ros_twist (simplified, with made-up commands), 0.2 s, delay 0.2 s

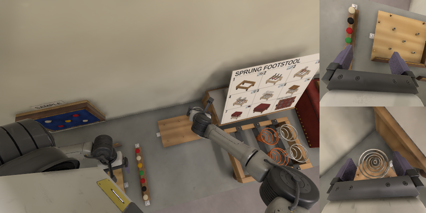R 528 40 111, 56 25 -79, 41 -91 0, 94. L 36 155 139, -33 -47 -82, -82 57 0, 94. Base. Camera 201 36 873, 26 23 -94, 66 -75 0

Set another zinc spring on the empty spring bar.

right_twist: {linear: {x: -0.004, y: 0.000, z: -0.007}, angular: {x: 0.00, y: 0.00, z: 0.00}}
right_gripper: {position: 0.094}
left_twist: {linear: {x: 0.000, y: 0.000, z: 0.000}, angular: {x: 0.00, y: 0.00, z: 0.00}}
left_gripper: {position: 0.094}
cmd_vel: {linear: {x: 0.000, y: 0.000}, angular: {z: 0.00}}
